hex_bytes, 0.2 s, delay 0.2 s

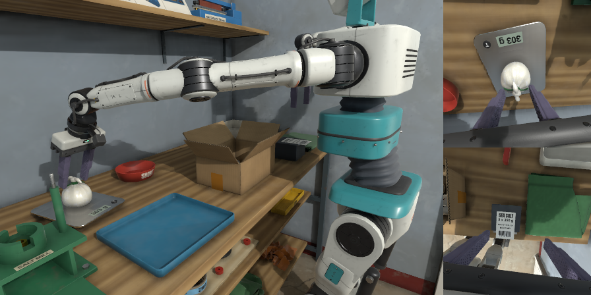R 348 159 1227, 0 100 0, 63 0 78, 128. L -445 303 746, -39 90 21, -47 0 -88, 56. Base. Camera 400, -1 28 96, 100 3 0

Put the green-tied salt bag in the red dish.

83783D8267F68359A50007C87F378E8077FF80DFFF800800800
